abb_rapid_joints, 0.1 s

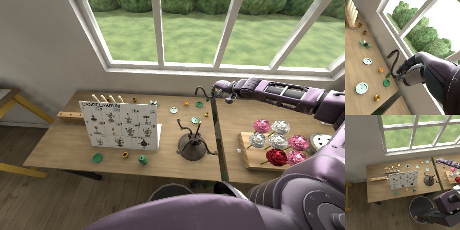R joints 85 75 -108 101 61 -19 27, 528 -319 292, 23 6 -97, 92 31 24, 2, tips 13 33 104, 20 46 106, 5 48 104, -8 37 47, -18 35 43. Torso joints 851. Base. Camera 121 -18 761, 56 -11 -82, -19 -98 0
MoveAbsJ [85.2,75.1,-108.3,100.8,60.8,-18.8,26.8], vmax, fine, tool0;
g_MoveTo 1.6;
Set_thumb [13.1,32.8,103.8];
Set_index [20.0,45.9,105.6];
Set_middle [5.0,48.1,104.5];
Set_ring [-8.1,36.6,46.8];
Set_little [-18.4,35.3,42.6];
Set_torso [850.7];
Set_base [0.0,0.0,0.0];

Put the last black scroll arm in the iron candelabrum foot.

MoveAbsJ [87.0,76.5,-110.4,98.3,100.0,-16.9,-18.4], vmax, fine, tool0;
g_MoveTo 0.0;
Set_thumb [14.1,45.9,99.3];
Set_index [18.8,40.2,103.3];
Set_middle [4.7,40.7,100.8];
Set_ring [-8.2,35.8,47.5];
Set_little [-18.1,35.4,42.7];
Set_torso [852.2];
Set_base [-0.1,-0.2,0.0];
